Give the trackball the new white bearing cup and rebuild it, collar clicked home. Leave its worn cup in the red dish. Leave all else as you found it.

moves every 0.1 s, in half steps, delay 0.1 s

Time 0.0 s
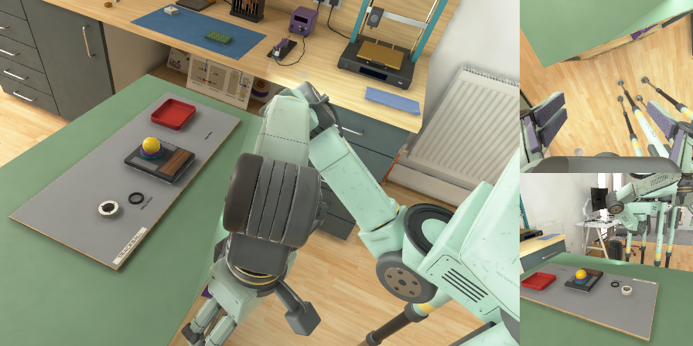C544 R509612295500600500570500572120e532584376

hold
B504497500
B515491500
B530483500
B541476500
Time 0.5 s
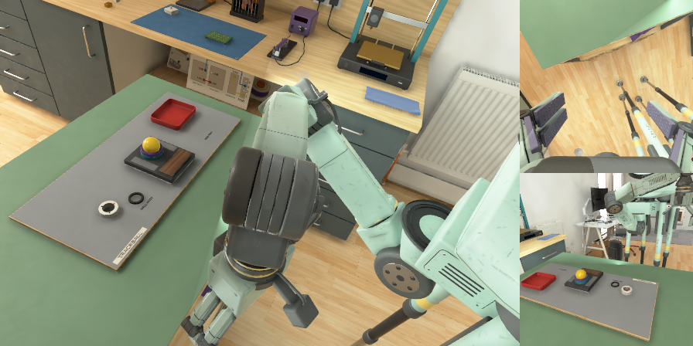C544 R508612299500600500570500572120e531584379

B546472500
B543474500
B534480500
B520488500
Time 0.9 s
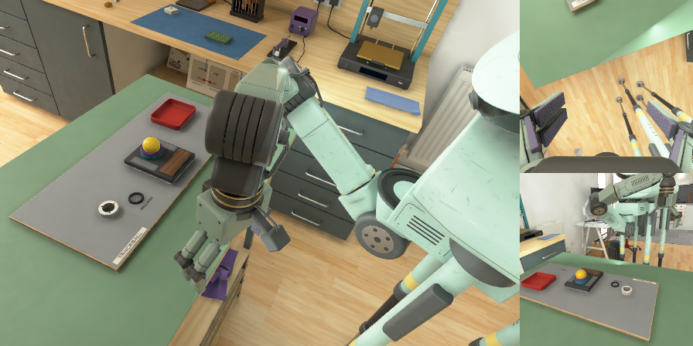C544 R502612320500600500570500572120e526584398

hold
hold
hold
hold
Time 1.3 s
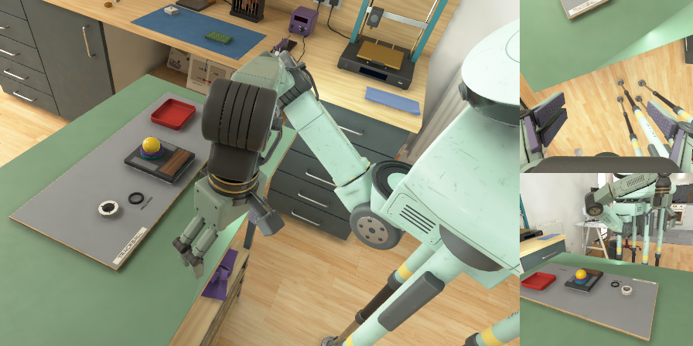C544 R502612323500600500570500572120e524584404

hold
hold
R487502521500500500460
R474504547500500500460
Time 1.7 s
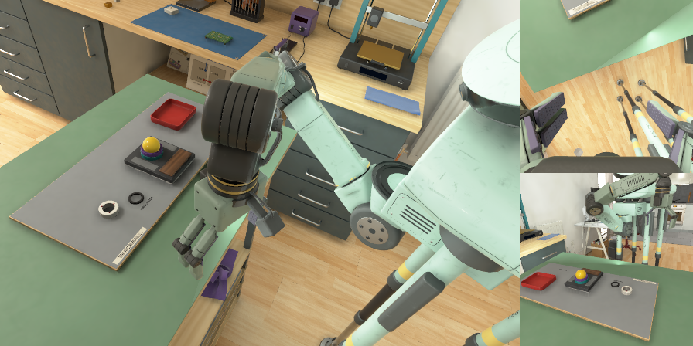C544 R501612323500600500570500572120e525584404

R462506570500496500460
R451508585500492500461
R445510595500490500500
R444510600500488500500e528524549
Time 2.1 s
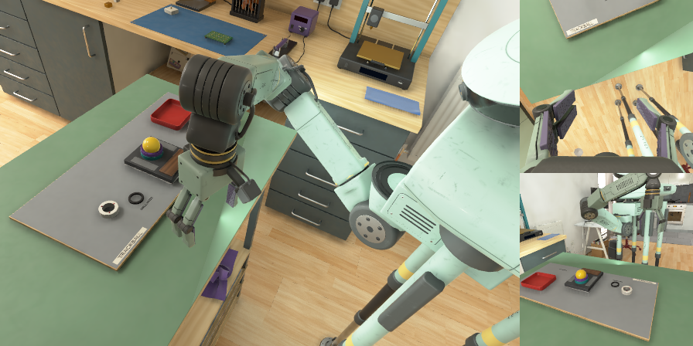C544 R493613339500600499567500574092e527589412

R445510601501488501500e538508544
R445510598501490501500e535506536
R446512597501490501500e537498530
R442514601501490501500e530500527
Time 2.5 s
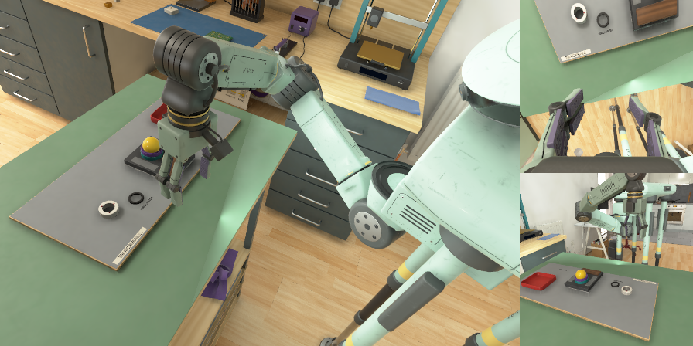C544 R481615359500600499561501579074e533594421

R444512600501488501500e521506521
R443514597501488501500e519498514
R444516600501490501500e516500512
R445514598501490501500e505506507
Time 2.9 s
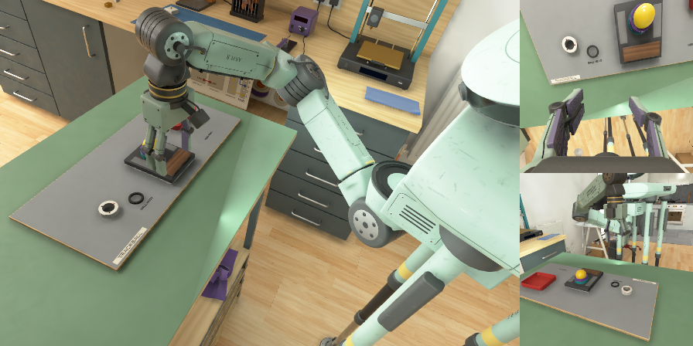C544 R470619381501600499554500584074e538594426

R445518598501490501500
R443520597501490501500
R446524594501490501500
R447526590501488501500
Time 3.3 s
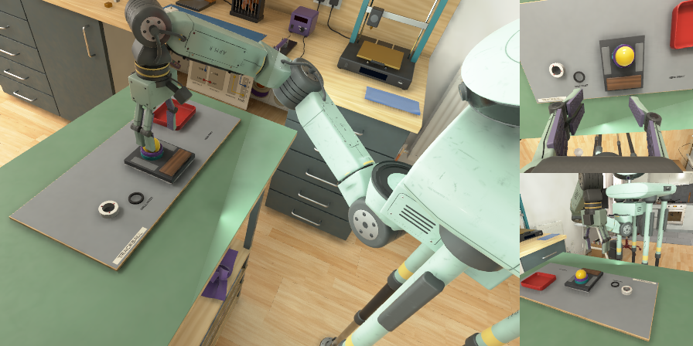C544 R459622401501600499548501588074e538597427

R454530576501488501500
R464532559503490503500
R478530534503494503500
R490524515
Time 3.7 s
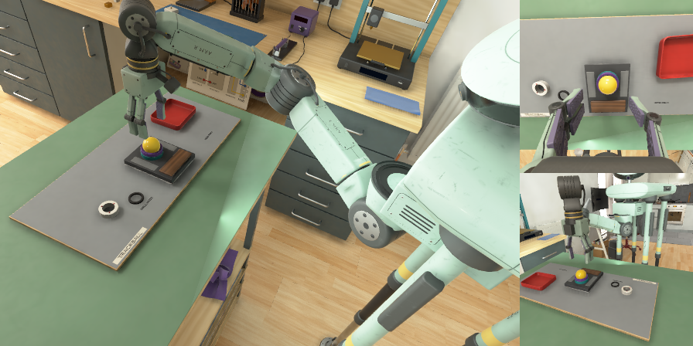C544 R451629416501600499541500591074e534601426

R495514503
hold
R499500499
hold
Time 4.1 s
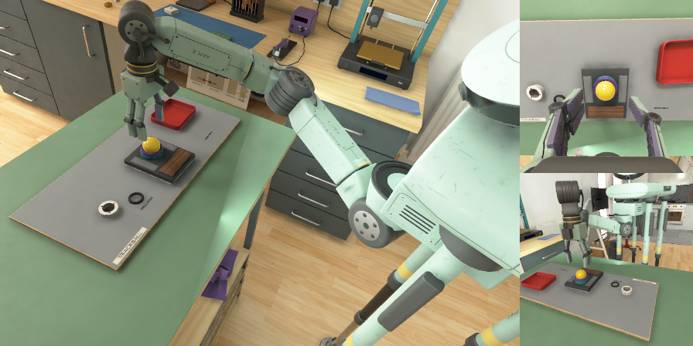C544 R450631417500600500541500591074e534602427

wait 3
R501526499
R503550497e512514516
R501566499e517512517
R501564499e517516517
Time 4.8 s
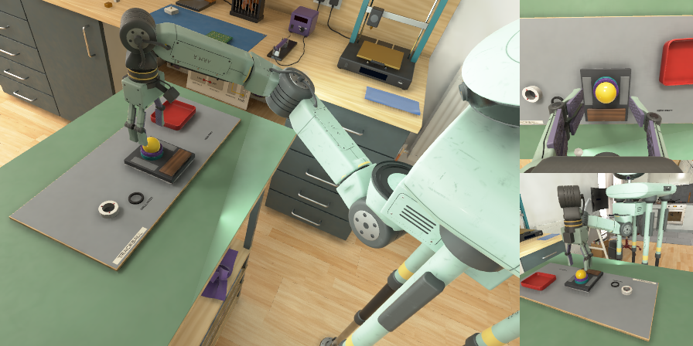C544 R450636417500600500541500591074e535604428

R501556499
R500540500
R499526501
R500518500
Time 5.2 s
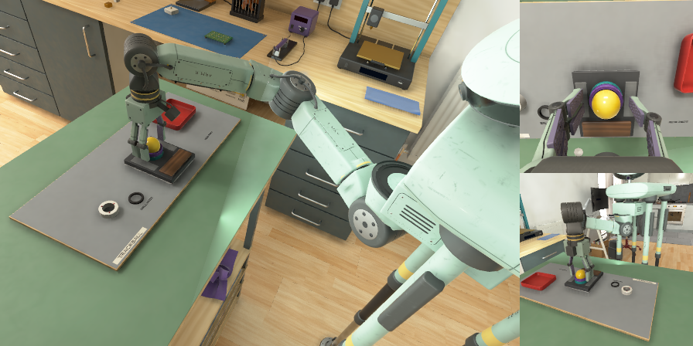C544 R450648416500600500541500591074e537608431

hold
R500504500
hold
R500500500500500500472
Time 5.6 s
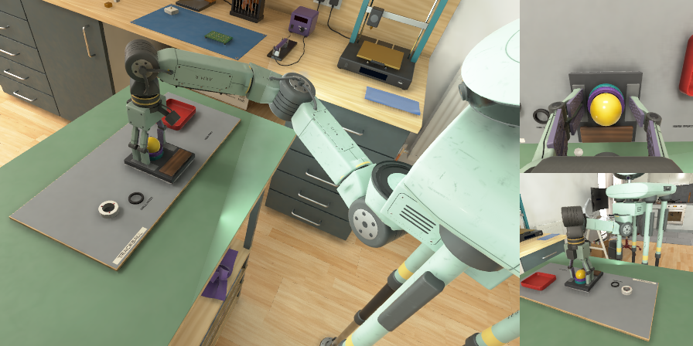C544 R450650417500600500541500591074e537609432

hold
hold
hold
hold
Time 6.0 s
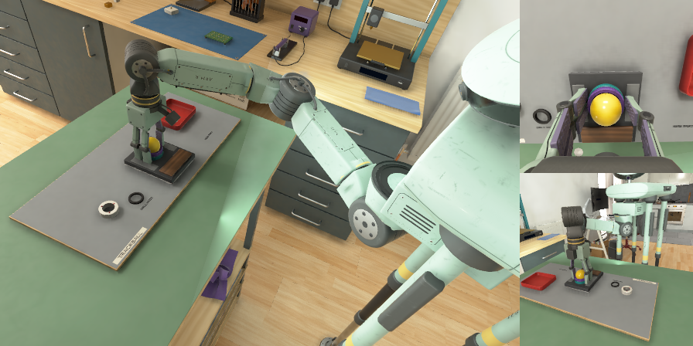C544 R450650416500600500541500591057e537609432

hold
hold
hold
hold
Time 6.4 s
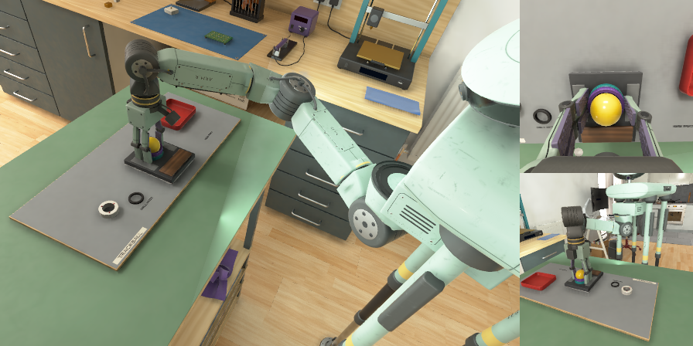C544 R450650416500600500541500591056e537609432

hold
R500484500
R500468500
R500464500
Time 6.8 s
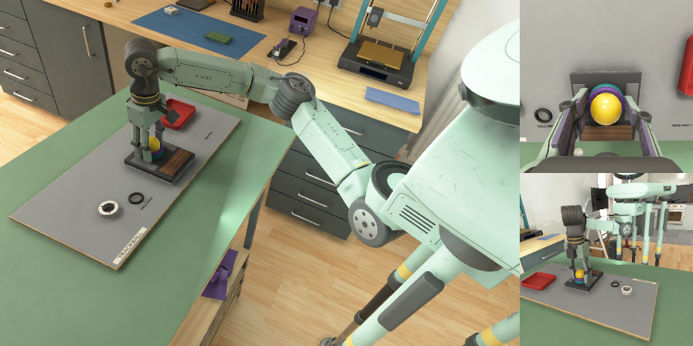C544 R450649417500600500541500591056e537608431

R500472500
R500486500
R500494500
hold
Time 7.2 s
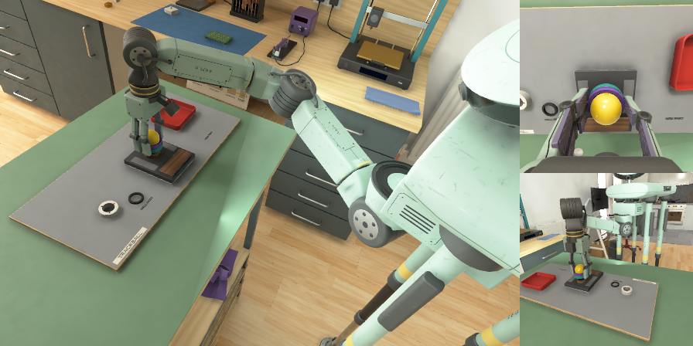C544 R450644416500600500541500591056e536606430

hold
R485498481
R468498458
R448500432
R437502420
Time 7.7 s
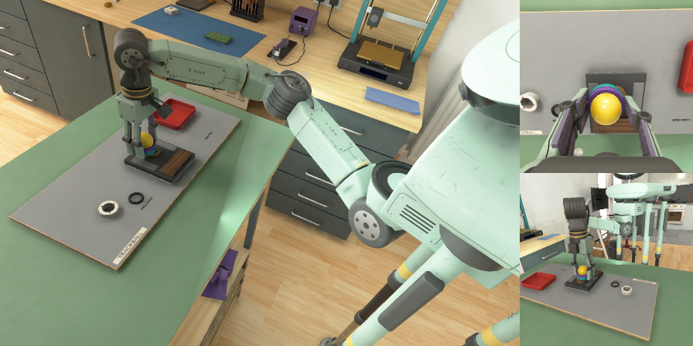C544 R446643411500600500541500591056e533605427

R431508412
R436516419
R451530438
R469540459
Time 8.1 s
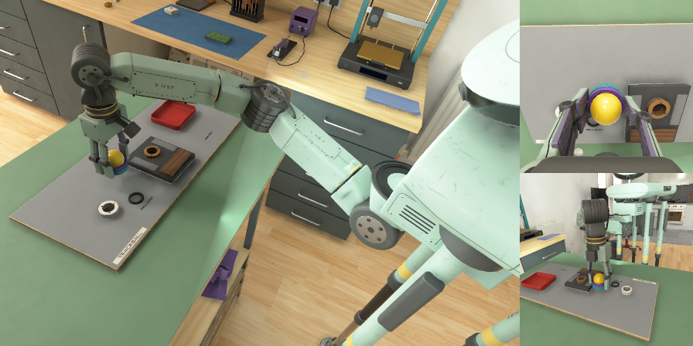C544 R433645396501600500541500591056e519606413

R483542480
R494536495
R500528500
R500518500
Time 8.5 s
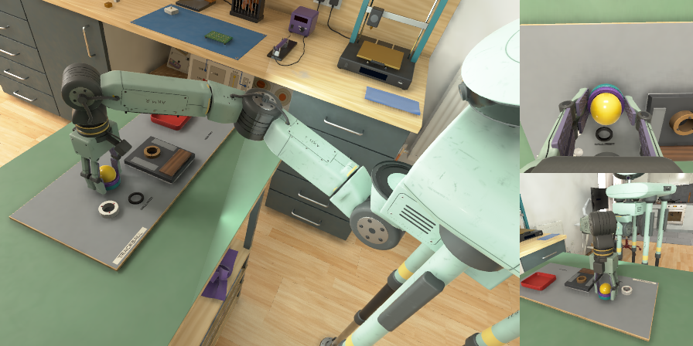C544 R429653390500600500541500591056e515610410

R500510500
R500502500
hold
hold
R500500500500500500516
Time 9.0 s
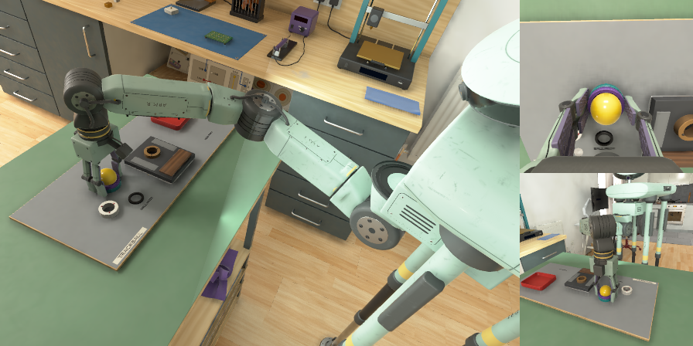C544 R429656390500600500541500591056e515611411

hold
hold
hold
hold
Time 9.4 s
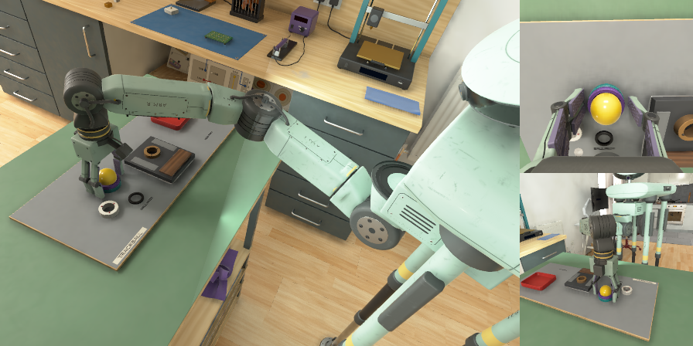C544 R429656390500600500541500591072e515611411

hold
R500488500
R500464500
R506438505
R514420515
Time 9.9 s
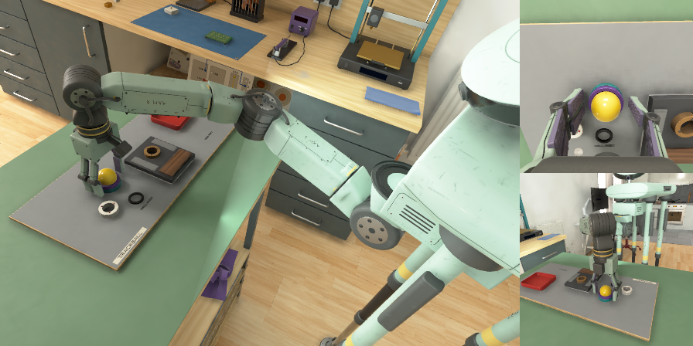C544 R429653390500600500541500591072e515610410

R531430541
R551460566
R566488585500500500486
R567502587
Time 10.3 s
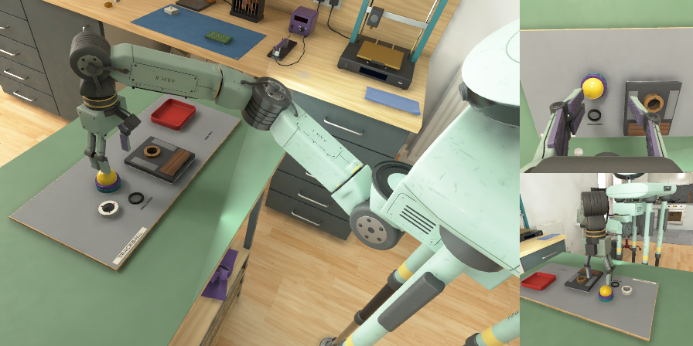C544 R435640398500600500541500591072e521603414

R561512576
R550522561
R534530541
R515532522
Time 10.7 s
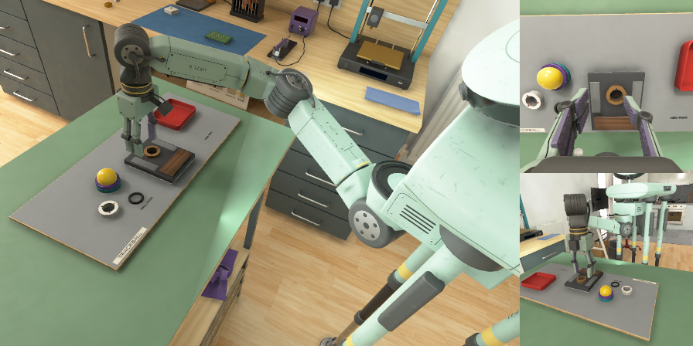C544 R448641414499600500541500591058e534604428

R505524507
hold
R500502500
hold
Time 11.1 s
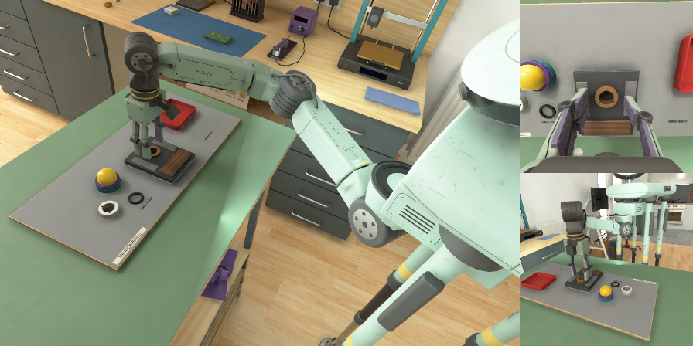C544 R450646416500600500541500591058e537607431

hold
hold
R501508501
R501518501
R500520503
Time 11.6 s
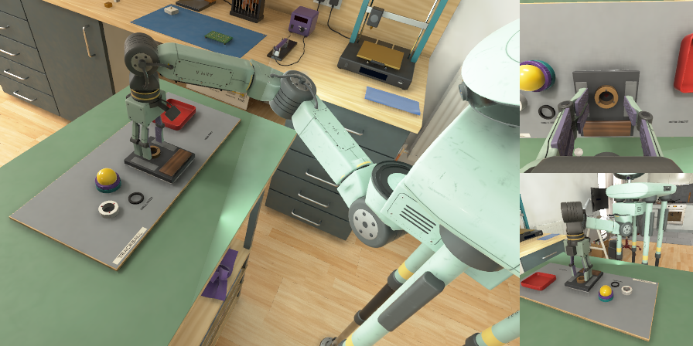C544 R450647416500600500541500591058e537607431

R500514500
R500508500
hold
hold
